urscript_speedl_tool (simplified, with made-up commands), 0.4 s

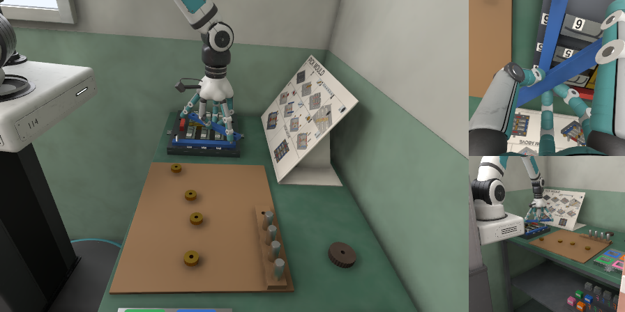R -33 397 755, 0 100 0, 63 0 78, 19, tips 0 -17 146, 100 -33 140, 10 15 145, -10 15 145, -89 -29 145. Base. Camera 502, 4 56 83, 100 -8 0

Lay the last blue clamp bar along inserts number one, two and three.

speedl(in_tool([0.194, 0.185, 0.002, 0.01, 0.00, -0.82]), a=5)
rq_move(248)
set_thumb([0.000, 0.000, 0.000])
set_index([0.000, 0.000, 0.000])
set_middle([0.000, 0.000, 0.000])
set_ring([0.000, 0.000, 0.000])
set_little([0.000, 0.000, 0.000])
set_base([0.000, 0.000, 0.000])
